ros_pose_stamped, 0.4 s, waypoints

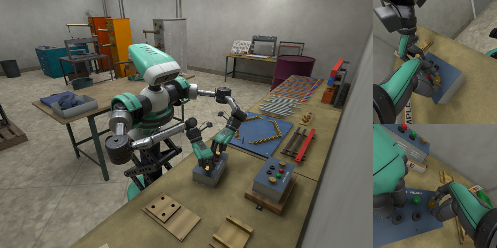R 539 -131 80, 8 -2 -100, 95 -32 8, 17, tips 13 32 123, 23 66 125, 6 62 124, -10 43 56, -22 42 51. L 517 2 82, -1 -9 -100, 20 98 -9, 19, tips 16 -30 124, 24 -65 125, 6 -63 125, -10 -43 55, -22 -42 51. Base. Camera 936 -762 721, -56 68 -48, 78 63 -1
right_pose: {position: {x: 0.5394, y: -0.1312, z: 0.0801}, orientation: {x: 0.811, y: 0.584, z: 0.025, w: 0.033}}
right_gripper: {position: 0.0172}
right_thumb: {thumb_x: 0.0134, thumb_y: 0.0316, thumb_z: 0.1230}
right_index: {index_x: 0.0230, index_y: 0.0658, index_z: 0.1247}
right_middle: {middle_x: 0.0060, middle_y: 0.0619, middle_z: 0.1243}
right_ring: {ring_x: -0.0098, ring_y: 0.0431, ring_z: 0.0559}
right_little: {little_x: -0.0220, little_y: 0.0415, little_z: 0.0513}
left_pose: {position: {x: 0.5173, y: 0.0023, z: 0.0825}, orientation: {x: 0.100, y: 0.994, z: -0.047, w: 0.001}}
left_gripper: {position: 0.0194}
left_thumb: {thumb_x: 0.0156, thumb_y: -0.0296, thumb_z: 0.1241}
left_index: {index_x: 0.0236, index_y: -0.0652, index_z: 0.1254}
left_middle: {middle_x: 0.0059, middle_y: -0.0627, middle_z: 0.1250}
left_ring: {ring_x: -0.0098, ring_y: -0.0432, ring_z: 0.0555}
left_little: {little_x: -0.0219, little_y: -0.0418, little_z: 0.0507}
base: {forward: 0.0000, left: 0.0000, turn_left: 0.000}

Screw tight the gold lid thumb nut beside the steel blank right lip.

right_pose: {position: {x: 0.5415, y: -0.1313, z: 0.0785}, orientation: {x: 0.783, y: 0.620, z: 0.023, w: 0.037}}
right_gripper: {position: 0.0203}
right_thumb: {thumb_x: 0.0133, thumb_y: 0.0306, thumb_z: 0.1230}
right_index: {index_x: 0.0230, index_y: 0.0669, index_z: 0.1247}
right_middle: {middle_x: 0.0059, middle_y: 0.0630, middle_z: 0.1243}
right_ring: {ring_x: -0.0099, ring_y: 0.0433, ring_z: 0.0557}
right_little: {little_x: -0.0216, little_y: 0.0414, little_z: 0.0516}
left_pose: {position: {x: 0.5175, y: 0.0027, z: 0.0813}, orientation: {x: 0.079, y: 0.996, z: -0.045, w: 0.001}}
left_gripper: {position: 0.0215}
left_thumb: {thumb_x: 0.0157, thumb_y: -0.0284, thumb_z: 0.1242}
left_index: {index_x: 0.0237, index_y: -0.0661, index_z: 0.1255}
left_middle: {middle_x: 0.0059, middle_y: -0.0636, middle_z: 0.1248}
left_ring: {ring_x: -0.0100, ring_y: -0.0431, ring_z: 0.0556}
left_little: {little_x: -0.0214, little_y: -0.0415, little_z: 0.0509}
base: {forward: -0.0005, left: -0.0005, turn_left: 0.000}
